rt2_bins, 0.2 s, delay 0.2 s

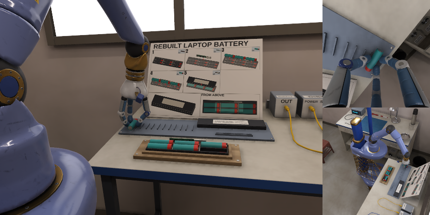R 521 -18 21, 1 18 -98, -4 98 18, 21, tips 0 -23 147, 14 8 147, -14 9 147. Base. Camera -195 -334 315, 91 27 -31, 26 -96 -5

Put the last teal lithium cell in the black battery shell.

0 128 128 128 128 128 128 254 128 128 128 126 128 128 130 127 128 128 128 128
